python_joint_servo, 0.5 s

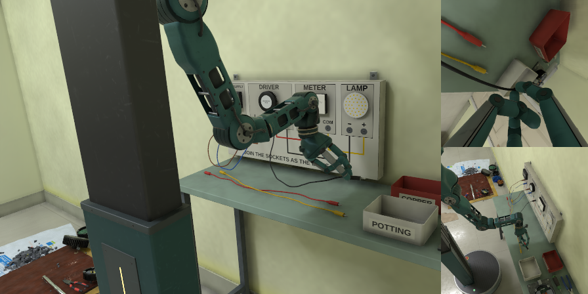R joints 15 15 89 -6 -102 67, 463 -219 957, 8 -71 -70, 8 -69 72, 17, tips 0 29 105, 9 5 154, -9 5 154. Torso joints 824. Base. Camera -543 -621 1357, 73 63 -26, 63 -77 -9
arm.servo_j([0.270, 0.268, 1.550, -0.098, -1.782, 1.172])
arm.gripper.move(0.017)
arm.move_thumb(0.000, 0.029, 0.105)
arm.move_index(0.009, 0.005, 0.154)
arm.move_middle(-0.009, 0.005, 0.154)
torso.move(0.824)
base.move(0.000, 0.000, 0.000)

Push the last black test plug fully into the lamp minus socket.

arm.servo_j([0.255, 0.276, 1.558, -0.104, -1.811, 1.094])
arm.gripper.move(0.018)
arm.move_index(-0.011, -0.006, 0.141)
arm.move_middle(0.010, -0.006, 0.141)
